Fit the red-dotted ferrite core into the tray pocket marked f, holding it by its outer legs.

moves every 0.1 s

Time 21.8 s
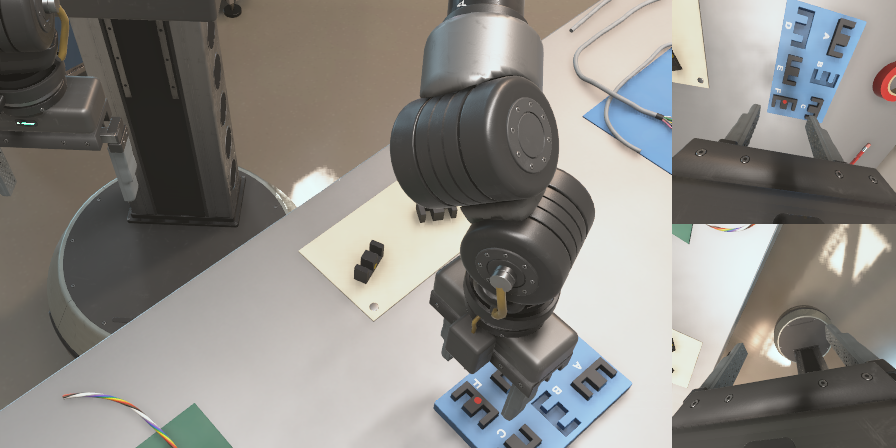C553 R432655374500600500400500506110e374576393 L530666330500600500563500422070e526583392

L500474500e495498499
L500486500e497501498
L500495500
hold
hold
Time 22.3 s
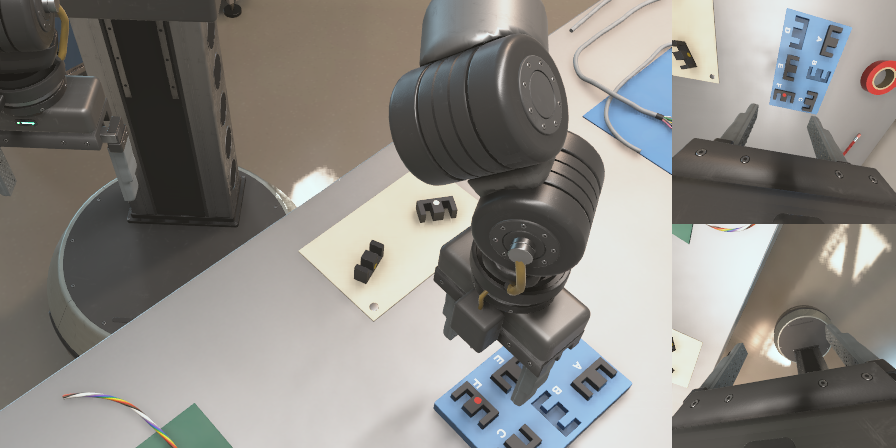C553 R432655374500600500400500506110e374576393 L530659330500600500563500423070e525583392

hold
hold
hold
hold
hold
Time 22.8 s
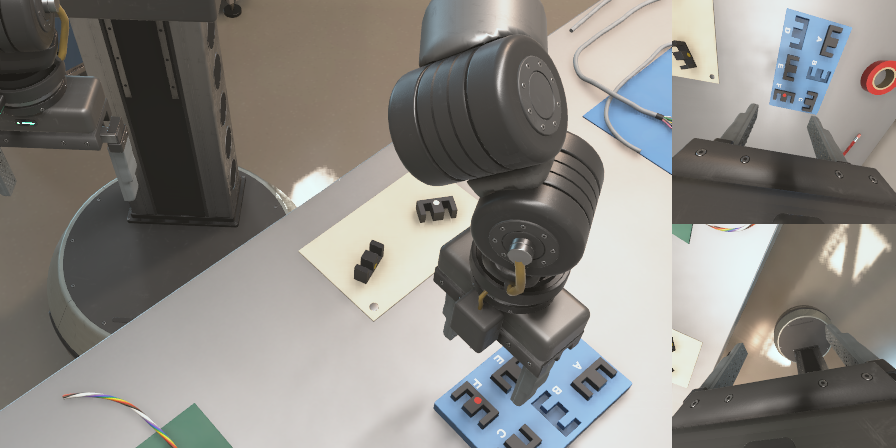C553 R432655374500600500400500506110e374576393 L530659330500600500563500423070e525583392

hold
hold
hold
hold
hold
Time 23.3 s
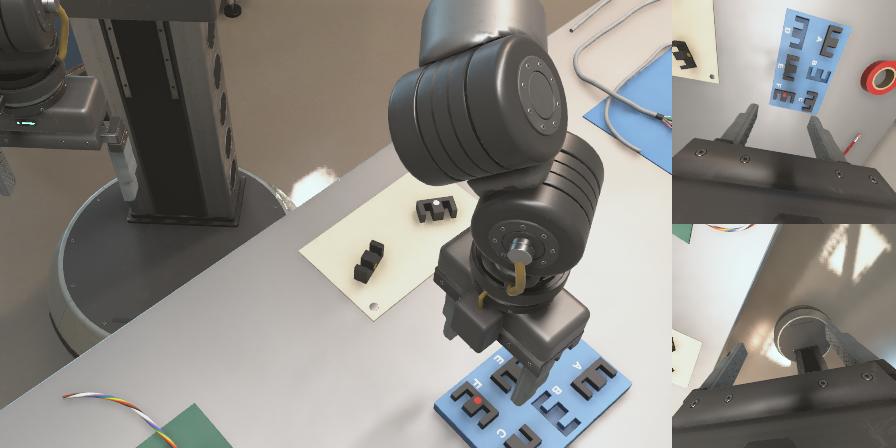C553 R432655374500600500400500506110e374576393 L530659330500600500563500423070e525583392

done
